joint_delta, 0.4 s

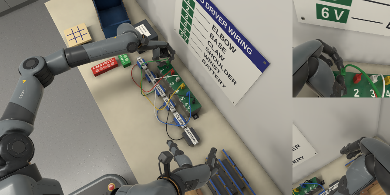R joints 52 26 -32 132 28 -115 126, 524 -3 325, 35 65 -68, 74 -64 -23, 96, tips 17 -13 122, 29 106 123, 6 107 125, -18 107 121. L joints 37 72 -36 80 100 -44 38, 678 380 93, 7 -70 -71, -94 -29 19, 1, tips 16 -34 107, 25 -58 109, 6 -45 63, -14 -43 56. Torso joints 594. Camera 399 -61 949, 13 37 -92, 88 -47 -6

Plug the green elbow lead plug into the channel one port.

R499500500500500501500500 L497497499499496506499499t503492496i499509494m500500500r500500500
